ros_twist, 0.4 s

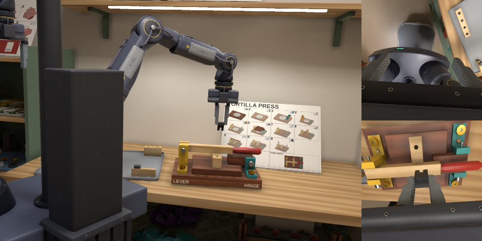R -103 -662 216, 0 0 -100, -82 -58 0, 23. L 304 -53 404, 0 0 -100, 0 -100 0, 110. Base. Camera -739 433 436, 59 -78 -17, -79 -61 4

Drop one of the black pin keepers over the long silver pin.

right_twist: {linear: {x: -0.144, y: -0.154, z: -0.099}, angular: {x: -0.01, y: -0.01, z: -0.01}}
right_gripper: {position: 0.001}
left_twist: {linear: {x: 0.000, y: 0.000, z: 0.000}, angular: {x: 0.00, y: 0.00, z: 0.00}}
left_gripper: {position: 0.110}
cmd_vel: {linear: {x: 0.000, y: 0.000}, angular: {z: 0.000}}
